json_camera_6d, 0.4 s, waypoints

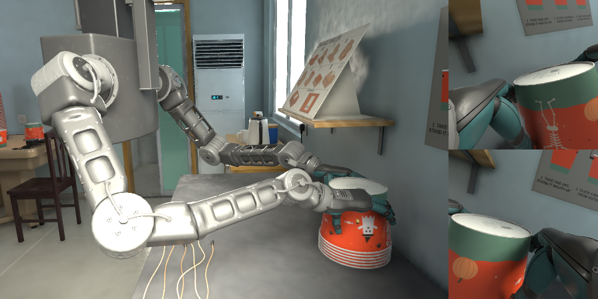R 335 176 734, 50 74 45, 87 -42 -28, 96, tips 16 -12 122, 21 100 126, 4 106 125, -13 107 122. L 366 150 872, 33 91 -26, -86 41 30, 96, tips 15 13 123, 21 -108 123, 4 -106 125, -13 -107 122. Base. Camera 453, -2 -98 -21
{"right": {"position": [0.335, 0.176, 0.734], "rotation": [0.017, -0.530, 0.848, 0.865, -0.417, -0.278], "gripper": 0.096, "thumb": [0.016, -0.012, 0.122], "index": [0.021, 0.100, 0.126], "middle": [0.004, 0.106, 0.125], "ring": [-0.013, 0.107, 0.122]}, "left": {"position": [0.366, 0.150, 0.872], "rotation": [-0.381, -0.127, -0.916, -0.863, 0.406, 0.303], "gripper": 0.096, "thumb": [0.015, 0.013, 0.123], "index": [0.021, -0.108, 0.123], "middle": [0.004, -0.106, 0.125], "ring": [-0.013, -0.107, 0.122]}, "base": [0.000, 0.000, 0.000]}

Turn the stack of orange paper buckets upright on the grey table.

{"right": {"position": [0.334, 0.176, 0.739], "rotation": [0.011, -0.531, 0.847, 0.865, -0.420, -0.274], "gripper": 0.086, "thumb": [0.018, -0.008, 0.123], "index": [0.023, 0.092, 0.127], "middle": [0.004, 0.106, 0.125], "ring": [-0.013, 0.107, 0.122]}, "left": {"position": [0.365, 0.150, 0.871], "rotation": [-0.381, -0.129, -0.916, -0.862, 0.408, 0.302], "gripper": 0.090, "thumb": [0.020, 0.009, 0.124], "index": [0.022, -0.105, 0.125], "middle": [0.004, -0.106, 0.125], "ring": [-0.013, -0.107, 0.122]}, "base": [-0.005, -0.001, 0.049]}
